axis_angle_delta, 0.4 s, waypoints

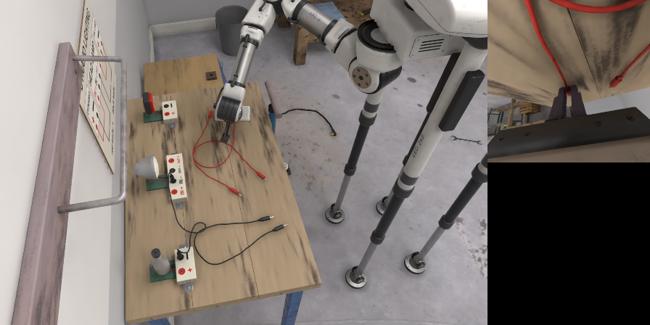R 593 -197 18, -16 -62 -77, 97 -24 0, 10. Camera 717 757 992, -9 -61 -79, -98 18 -2

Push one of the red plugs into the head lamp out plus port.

position: 3.4 3.7 4.6; rotation: 0.51 -0.67 -0.54 24.4; gripper: 0.0
